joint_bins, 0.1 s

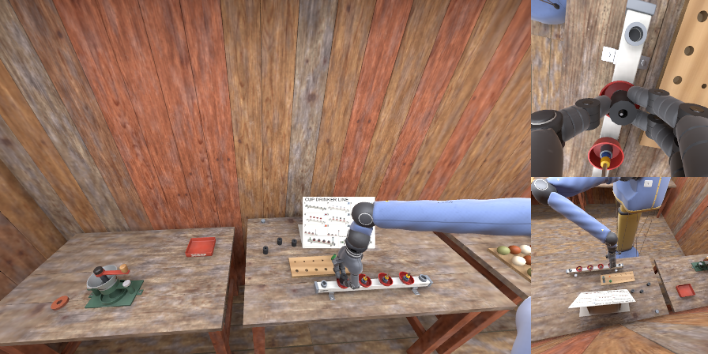R joints 87 74 -113 123 -69 -16 137, 513 -472 99, 1 -2 -100, 100 -2 1, 18, tips 0 -20 176, 15 18 177, -15 23 178. Torso joints 890. Base. Camera 143 -30 882, 85 -20 -50, -23 -97 0

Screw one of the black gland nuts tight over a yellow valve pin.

126 127 131 127 127 129 156 6 128 128 128 128 128 128 128 128 128 128 128 128 128
